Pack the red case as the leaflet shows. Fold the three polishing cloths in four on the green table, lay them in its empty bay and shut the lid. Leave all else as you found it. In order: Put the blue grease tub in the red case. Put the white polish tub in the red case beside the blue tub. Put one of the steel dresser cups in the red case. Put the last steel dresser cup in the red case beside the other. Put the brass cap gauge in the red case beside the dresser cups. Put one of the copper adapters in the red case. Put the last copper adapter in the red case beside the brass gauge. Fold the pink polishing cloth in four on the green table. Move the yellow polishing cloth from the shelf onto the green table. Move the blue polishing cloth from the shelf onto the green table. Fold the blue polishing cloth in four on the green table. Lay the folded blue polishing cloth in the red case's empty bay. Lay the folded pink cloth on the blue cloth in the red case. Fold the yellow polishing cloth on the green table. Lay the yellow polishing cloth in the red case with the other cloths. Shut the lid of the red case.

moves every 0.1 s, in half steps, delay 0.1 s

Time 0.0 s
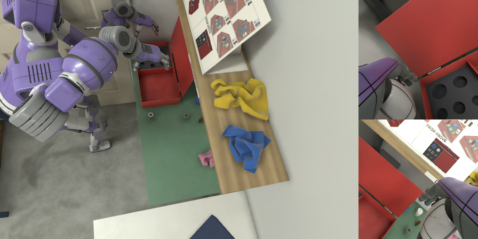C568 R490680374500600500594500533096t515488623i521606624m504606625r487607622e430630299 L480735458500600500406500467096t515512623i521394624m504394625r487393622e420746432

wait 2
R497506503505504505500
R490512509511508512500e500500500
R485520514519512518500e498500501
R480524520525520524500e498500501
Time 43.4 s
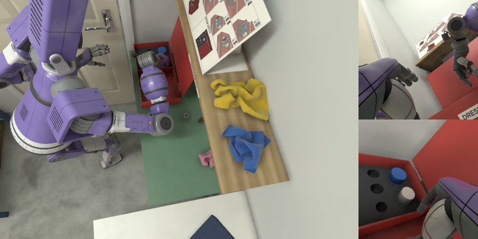C568 R498752413501600500555499584030t515516624i515578625m507543574r490540566e503725322 L426755433587537532465593487096t515512623i521394624m504394625r487393622e320729381

R488500412498478501500
R489500412500476500500
R491500411501476502500
R491502411499478502500
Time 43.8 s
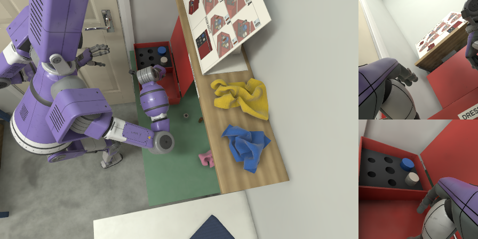C568 R495752397501600501542499591030t515516624i515578625m507543574r490540566e502721300 L426755433587537532465593487096t515512623i521394624m504394625r487393622e320729381

R492502413498478501500
R492502413500476500500
R490508414501478502500
R490516416499482502500
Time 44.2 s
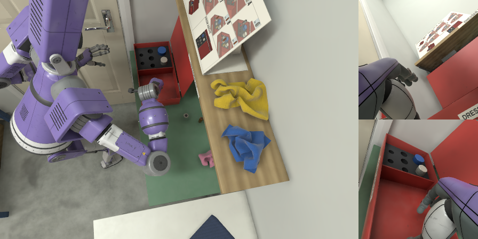C568 R493753376501600501524499597030t515516624i515578625m507543574r490540566e496709277 L426755433587537532465593487096t515512623i521394624m504394625r487393622e320729381

R492526421498486501500
R492530430500490500500
R492528446500492500500
R495518466
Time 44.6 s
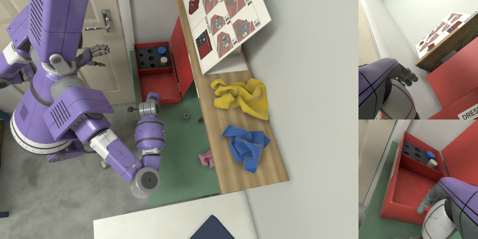C568 R491759361501600500515500599030t515516624i515578625m507543574r490540566e488696264 L426755433587537532465593487096t515512623i521394624m504394625r487393622e320729381

R500510484
hold
R500500500
hold
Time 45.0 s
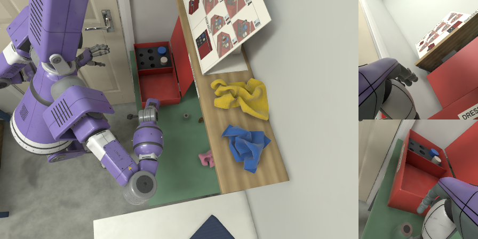C568 R491760359501600500515500599030t515516624i515578625m507543574r490540566e487693262 L426755433587538532465593487096t515512623i521394624m504394625r487393622e320729381

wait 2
R500502500501502502500
R502504499502506506500
R502506499503510510500
R502508499503514512500
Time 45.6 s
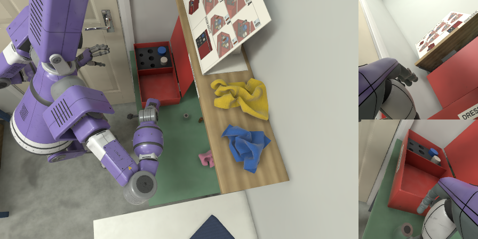C568 R491760359498600501518499598030t515516624i515578625m507543574r490540566e487693262 L426755433587538532465593487096t515512623i521394624m504394625r487393622e320729381

R502508499503516512500
R502508499504518514500
R502510499504518514500
R502510499504518514500
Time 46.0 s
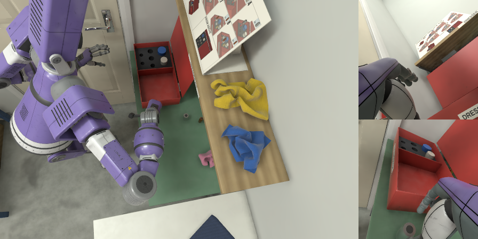C568 R491762359487599505532499595030t515516624i515578625m507543574r490540566e487693262 L426755433587538532465593487096t515512623i521394624m504394625r487393622e320729381

R502514499503516512500
R502518499503512510500
R500526500502508506500
R500530500
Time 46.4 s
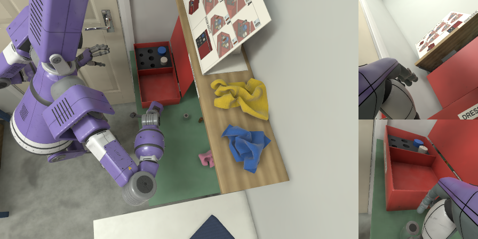C568 R491766359481598508541500591030t515516624i515578625m507543574r490540566e486695262 L426755433587538532465593487096t515512623i521394624m504394625r487393622e320729381

R500524500
R500516500500500500500
hold
R500502500
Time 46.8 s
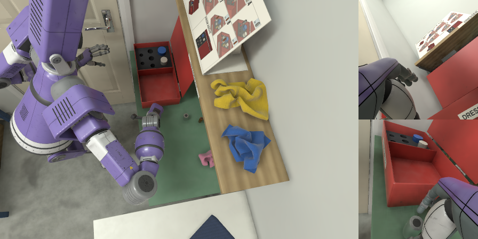C568 R491770359480598508541500591030t515516624i515578625m507543574r490540566e487697263 L426755433587538532465593487096t515512623i521394624m504394625r487393622e320729381

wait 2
Rt500505500i500495500
hold
Ri500495500
Rt500504500i500495500
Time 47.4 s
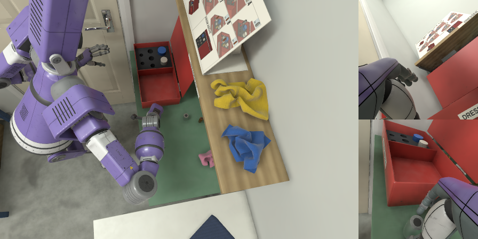C568 R491770359481598508541500591024t515520624i515574625m507543574r490540566e487697263 L426755433587538532465593487096t515512623i521394624m504394625r487393622e320729381

Ri500495500
Rt500503500i500495500
Rt500504500i500495500
Ri500495500
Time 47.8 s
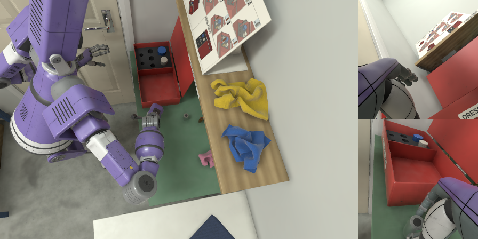C568 R491770359481598508541500591016t515524624i515567626m507543574r490540566e487697263 L426755433587538532465593487096t515512623i521394624m504394625r487393622e320729381

Rt500504500i500494500
Rt500504500i500500499
Rt500503500i500495499
Rt501508498i502490497m500500498r500501498
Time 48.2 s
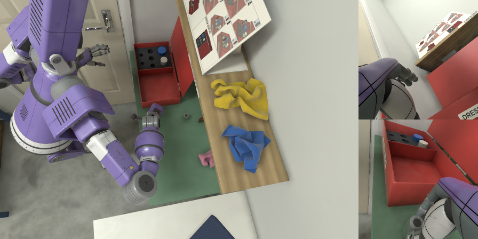C568 R491770359481598508541500591014t515526625i515566626m507543574r490540566e487697263 L426755433587538532465593487096t515512623i521394624m504394625r487393622e320729381

Rt501513497i502484496m500500497r500500497
Rt501514496m500500497r500500497
Rt501514496i502485495m500500497r500500497
Rm500500497r500500497
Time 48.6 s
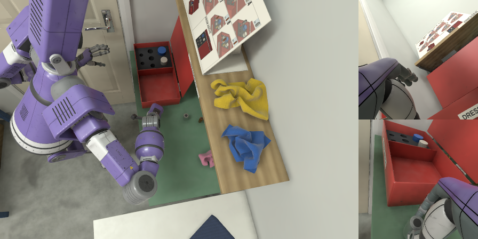C568 R491770359481598508541500591012t515527624i515564625m507544571r490540563e487697263 L426755433587538532465593487096t515512623i521394624m504394625r487393622e320729381

Rm500500497r500500497
Rt501515496i502486496m500500497r500501497
hold
R500494500m500500497r500501498
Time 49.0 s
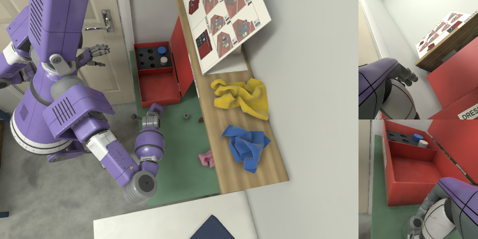C568 R491770359481598508541500591012t515527624i515564625m507544567r490541558e487697263 L426755433587538532465593487096t515512623i521394624m504394625r487393622e320729381

R500486500
R500470500m500501497r500501498
R500452500
R501440502
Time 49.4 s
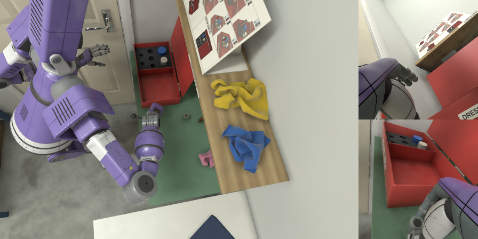C568 R491766359481598508541500591012t515527624i515564625m507544563r490542557e486693262 L426755433587538532465593487096t515512623i521394624m504394625r487393622e320729381

R501436504
R502440516500502500500
R503448536500504500500
R504460557501508502500
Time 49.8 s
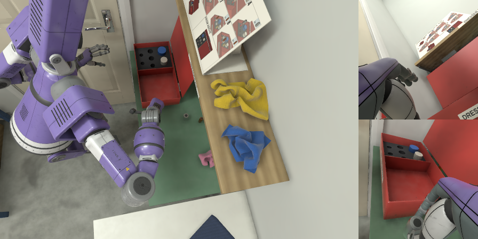C568 R491752363481598508542500591012t515527624i515564625m507545563r490542556e487692262 L426755433587537532465593487096t515512623i521394624m504394625r487393622e320729381

R506468571500510500500e545570561
R504476580500512500500e549574578
R500484587502516499500e547576595
R496492586500518500500e541572601
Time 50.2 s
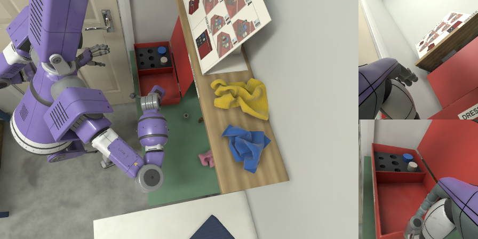C568 R492747379481598511551500586012t515527624i515564625m507545563r490542556e497708278 L426755433587538532465593487096t515512623i521394624m504394625r487393622e320729381

R494496586499518498500e533566609
R493500584499518498500e524554609
R492502587500520500500e517546613
R492500587502520499500e508538611
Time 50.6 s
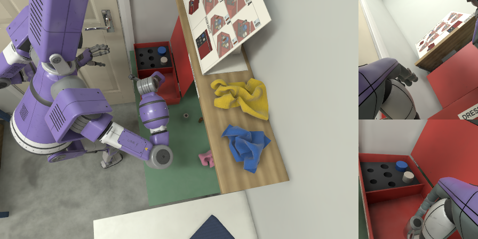C568 R491747398483598512562501578012t515527624i515564625m507545563r490542556e503720302 L426755433587538532465593487096t515512623i521394624m504394625r487393622e320729381

R492500587501520498500e502528609
R492500587499520498500
R491500585500520500500
R492500587500520500500
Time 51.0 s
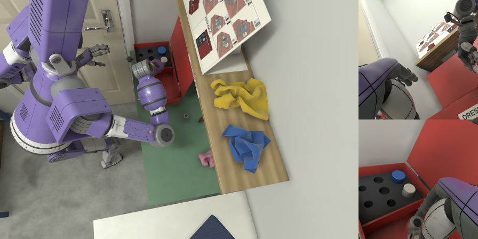C568 R490747417485598515573501568012t515527624i515564625m507545563r490542556e503725326 L426755433587538532465593487096t515512623i521394624m504394625r487393622e320729381

R493500584502518499500
R491502585502518499500
R491506585499518498500e475494587
R491512583499514498500e473490579
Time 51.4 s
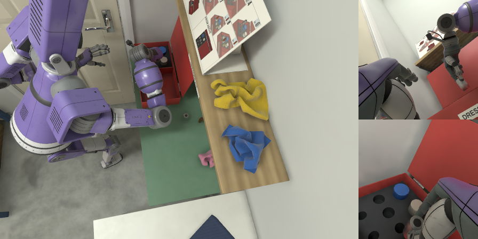C568 R488748434487598517581501558012t515527624i515564625m507545563r490542556e498726346 L426755433587538532465593487096t515512623i521394624m504394625r487393622e320729381

R491518583502510499500e469494572
R490522579502508499500e465496565
R491524575502508499500e462494561
R492520564502506499500
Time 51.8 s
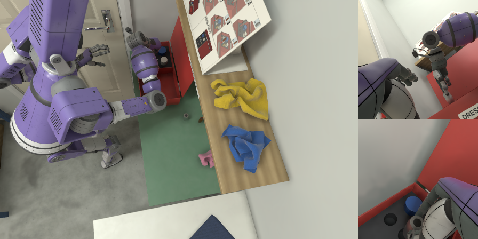C568 R486752453489598517586501551012t515527624i515564625m507545563r490542556e491724361 L426755433587538532465593487096t515512623i521394624m504394625r487393622e320729381

R497514542502504499500
R498508525
hold
hold
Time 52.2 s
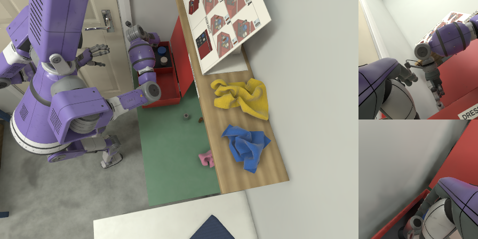C568 R486755460489598518587500549012t515527624i515564625m507545563r490542556e487723366 L426755433587538532465593487096t515512623i521394624m504394625r487393622e320729381

hold
R501504502
R501510504
R501516504e501500502
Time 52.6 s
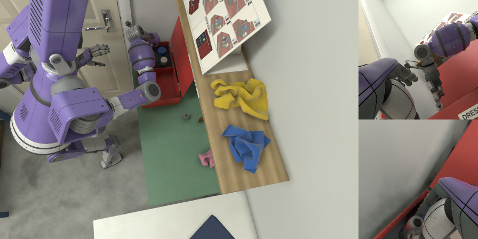C568 R486756460489598518587500550012t515527624i515564625m507545563r490542556e487724366 L426755433587538532465593487096t515512623i521394624m504394625r487393622e320729381

R501520504e504496501
R501516502e506492500
R500510500e504492501
R502506499e502496499
